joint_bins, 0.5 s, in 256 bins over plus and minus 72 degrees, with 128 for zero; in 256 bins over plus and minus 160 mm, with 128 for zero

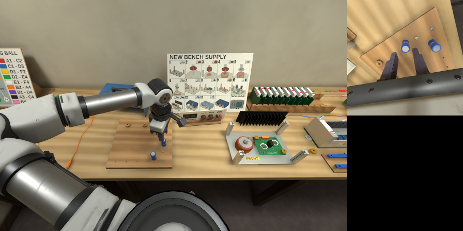R joints -72 105 94 130 81 77 51, 606 42 95, 0 0 -100, -95 32 0, 32. Torso joints 670. Base. Head 0 48. Camera 249 0 609, 67 0 -74, 0 -100 0

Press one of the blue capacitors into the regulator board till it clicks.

128 127 130 128 130 127 127 73 128 128 128 128 128 128
